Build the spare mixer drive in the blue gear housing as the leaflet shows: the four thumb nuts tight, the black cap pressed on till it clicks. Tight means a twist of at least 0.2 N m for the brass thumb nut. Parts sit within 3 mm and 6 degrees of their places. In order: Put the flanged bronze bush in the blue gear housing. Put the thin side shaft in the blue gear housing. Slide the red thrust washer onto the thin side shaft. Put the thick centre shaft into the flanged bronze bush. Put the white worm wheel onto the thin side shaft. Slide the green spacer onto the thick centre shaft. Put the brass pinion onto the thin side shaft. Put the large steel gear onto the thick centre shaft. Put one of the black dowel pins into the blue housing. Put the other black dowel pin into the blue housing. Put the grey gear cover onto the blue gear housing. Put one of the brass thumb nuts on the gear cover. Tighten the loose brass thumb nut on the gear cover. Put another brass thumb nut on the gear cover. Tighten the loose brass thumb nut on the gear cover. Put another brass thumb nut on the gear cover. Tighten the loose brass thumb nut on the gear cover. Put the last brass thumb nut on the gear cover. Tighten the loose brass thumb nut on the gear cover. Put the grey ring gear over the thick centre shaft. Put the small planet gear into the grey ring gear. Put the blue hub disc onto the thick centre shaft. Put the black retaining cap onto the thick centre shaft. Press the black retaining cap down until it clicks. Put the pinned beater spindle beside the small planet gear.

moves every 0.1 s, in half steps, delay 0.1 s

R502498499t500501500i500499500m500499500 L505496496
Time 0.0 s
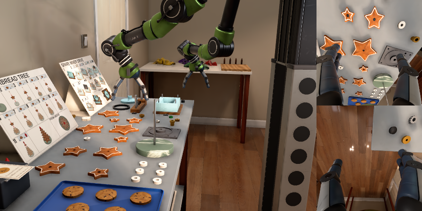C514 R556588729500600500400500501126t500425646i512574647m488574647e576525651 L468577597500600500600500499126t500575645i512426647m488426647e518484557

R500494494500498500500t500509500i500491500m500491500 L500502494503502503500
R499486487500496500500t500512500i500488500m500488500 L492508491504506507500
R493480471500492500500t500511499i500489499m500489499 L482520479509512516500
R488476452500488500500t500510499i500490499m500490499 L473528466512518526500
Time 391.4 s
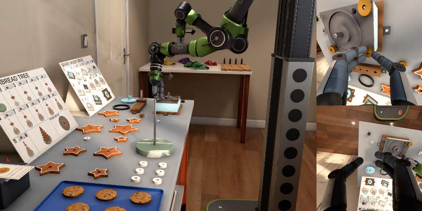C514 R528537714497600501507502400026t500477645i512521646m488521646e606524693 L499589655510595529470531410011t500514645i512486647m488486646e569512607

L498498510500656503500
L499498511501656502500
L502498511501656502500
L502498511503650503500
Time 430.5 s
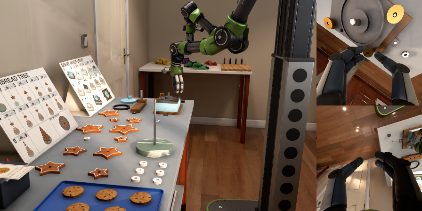C514 R546533747497600504467503406026t500477645i512521646m488521646e607524694 L526589685510595472469530590024t500521645i512480647m488480647e578512618

hold
hold
hold
hold
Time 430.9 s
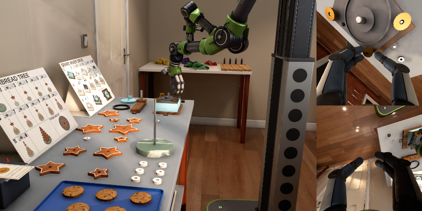C514 R546533747497600504467503406026t500477645i512521646m488521646e607524694 L525589685515595474455530584024t500521645i512480647m488480647e578512618

hold
Lt500496501i500505500m500505500
hold
Lt500496500i500505500m500505500
Lt500494500i500505500m500505500
Lt500494500i500505500m500505500
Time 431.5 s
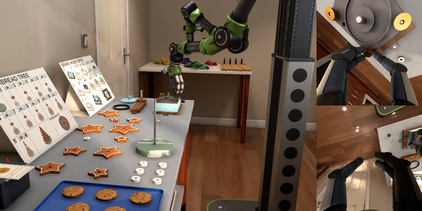C514 R546533747497600504467503406026t500477645i512521646m488521646e607524694 L525589685515595474455530584016t500517646i512484647m488485647e578512618

Lt500499500i500501500m500501500
Lt500496498i500504498m500504498
Lt500492496i500507497m500507497
Lt500489495i500509496m500509496
hold
L503500497500514500500i500510496m500510496
L504500499500540500500
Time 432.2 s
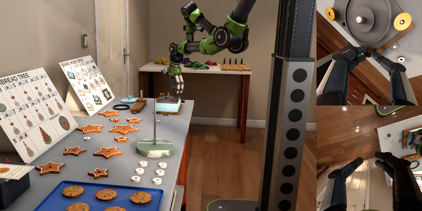C514 R546533747497600504467503406026t500477645i512521646m488521646e607524694 L525589685515595474455530584011t500513645i512485647m488486647e578512618

L509500498500576500500
L511500498501612502500
L513500497501636502500
L514500495503650500500
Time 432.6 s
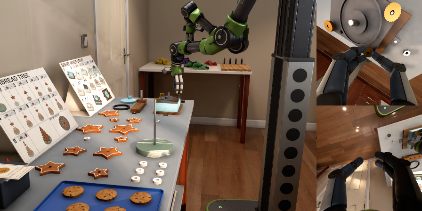C514 R546533747497600504467503406026t500477645i512521646m488521646e607524694 L526589685505595470485531594011t500514645i512485647m488486647e578512618

L513500494502656499500
L512500492502658499500
L509500489500658497500
L508500488500658497500
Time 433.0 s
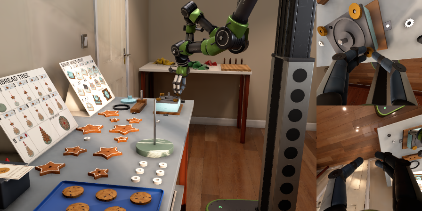C514 R546533747497600504467503406026t500477645i512521646m488521646e607524694 L527589684480595476560531573011t500514645i512486647m488487647e579513617

L507500486500658497500
L504498486500658497500
L501498486500658497500
L498498486499656498500
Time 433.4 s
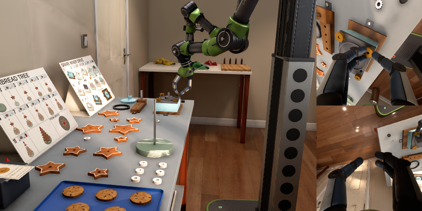C514 R546533747497600504467503406026t500477645i512521646m488521646e607524694 L528589683469595500595531500011t500514645i512486647m488487647e580514616

L495498488499656498500
L494498490497656500500
L492498491497658500500
L491498492497658500500
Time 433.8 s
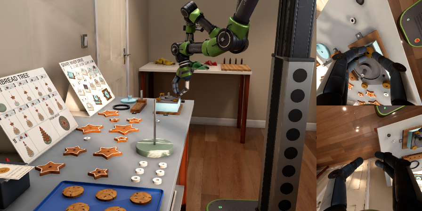C514 R546533747497600504467503406026t500477645i512521646m488521646e607524694 L527589682480595524562531428011t500514645i512486647m488487647e580514615

L489498496497658500500
L490498498498658501500
L490498501498658501500
L493498504500658503500
